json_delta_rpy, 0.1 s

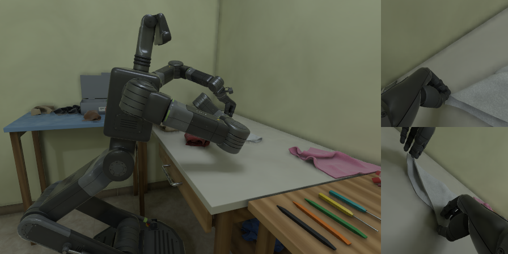R 463 96 819, 19 3 -98, 97 16 19, 23, tips 15 28 125, 21 65 126, 4 66 125, -12 66 122, -27 68 109. L 550 296 865, 0 0 -100, -92 -39 0, 0, tips 14 -45 123, 21 -49 125, 4 -48 125, -13 -47 122, -28 -49 110. Base. Camera 105 -900 1139, 17 95 -26, 99 -17 4

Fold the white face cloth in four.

{"right": {"position": {"x": -0.1, "y": -0.1, "z": -0.8}, "grip": 0.12, "thumb": {"thumb_x": 0.0, "thumb_y": 1.2, "thumb_z": 0.1}, "index": {"index_x": 0.0, "index_y": -1.0, "index_z": -0.1}}}
